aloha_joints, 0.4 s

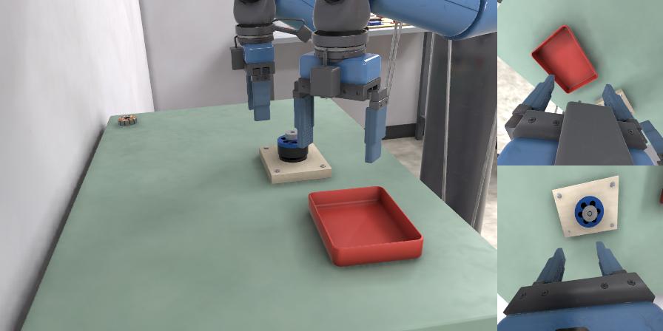R joints 1 -2 116 0 -114 42, 409 -222 112, 0 0 -100, 68 73 0, 60. L joints -24 24 83 0 -108 24, 534 11 129, 0 0 -100, 0 -100 0, 94. Torso joints 801. Base. Camera 1083 309 376, -70 -59 -40, -62 78 -6
[-0.424, 0.428, 1.456, 0.000, -1.884, 0.424, 1.00, 0.018, -0.037, 2.024, -0.005, -1.988, 0.731, 0.64, 0.801, 0.000, 0.000, 0.000]

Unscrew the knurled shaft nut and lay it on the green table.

[-0.423, 0.428, 1.455, 0.000, -1.884, 0.423, 1.00, -0.116, -0.082, 2.063, -0.005, -1.977, 1.135, 0.64, 0.801, 0.000, 0.000, 0.000]
